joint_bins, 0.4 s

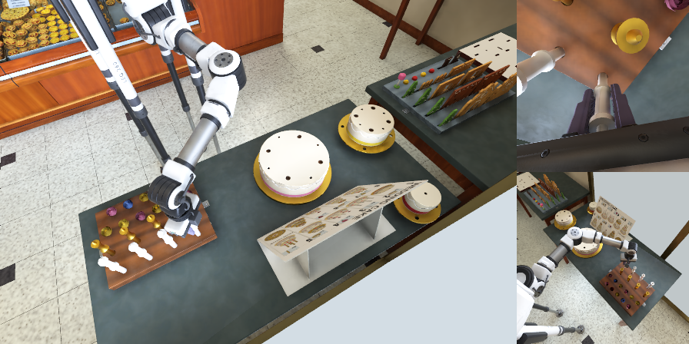R joints -8 89 102 78 89 79 80, 758 -297 100, 0 2 -100, -51 86 2, 22. Torso joints 687. Base. Camera 1110 -323 825, -42 35 -84, 68 73 -3

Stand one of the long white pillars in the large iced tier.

123 144 116 134 115 143 126 30 128 128 128 128
